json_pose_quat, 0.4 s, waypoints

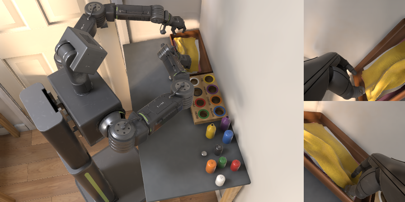R 592 85 36, 5 9 -99, 94 -35 1, 10, tips 13 23 105, 13 56 105, 5 36 62, -8 34 55, -18 33 50. L 671 227 118, 15 9 -98, -91 41 -10, 17, tips 12 -19 105, 13 -61 106, 5 -36 62, -8 -34 55, -18 -33 50. Base. Camera -55 -671 1311, 26 46 -85, 81 -58 -6
{"right": {"position": [0.592, 0.085, 0.036], "rotation": [0.025, -0.819, -0.571, -0.046], "gripper": 0.010, "thumb": [0.013, 0.023, 0.105], "index": [0.013, 0.056, 0.105], "middle": [0.005, 0.036, 0.062], "ring": [-0.008, 0.034, 0.055], "little": [-0.018, 0.033, 0.050]}, "left": {"position": [0.671, 0.227, 0.118], "rotation": [0.087, -0.543, 0.835, -0.004], "gripper": 0.017, "thumb": [0.012, -0.019, 0.105], "index": [0.013, -0.061, 0.106], "middle": [0.005, -0.036, 0.062], "ring": [-0.008, -0.034, 0.055], "little": [-0.018, -0.033, 0.050]}, "base": [0.000, 0.000, 0.000]}

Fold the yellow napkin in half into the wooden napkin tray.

{"right": {"position": [0.598, 0.081, 0.061], "rotation": [0.009, -0.819, -0.571, -0.055], "thumb": [0.013, 0.024, 0.105], "index": [0.012, 0.056, 0.105]}, "left": {"index": [0.012, -0.062, 0.106], "little": [-0.018, -0.033, 0.049]}}
